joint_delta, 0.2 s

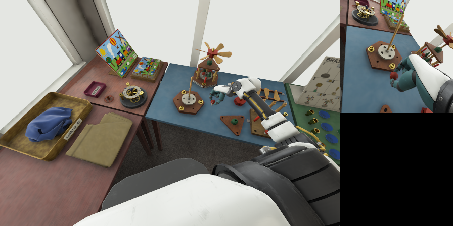R joints 0 52 93 71 -58 -14, 438 -438 115, -4 19 -98, 97 25 1, 12, tips 16 28 124, 16 66 125, 6 45 63, -10 43 56, -22 42 51. Torso joints 442. Base. Camera 55 -30 732, 52 -18 -83, -32 -95 0

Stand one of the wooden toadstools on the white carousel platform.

R632397413435413440488t500513497i502488497m500500501r500499500l500500500 B500500500
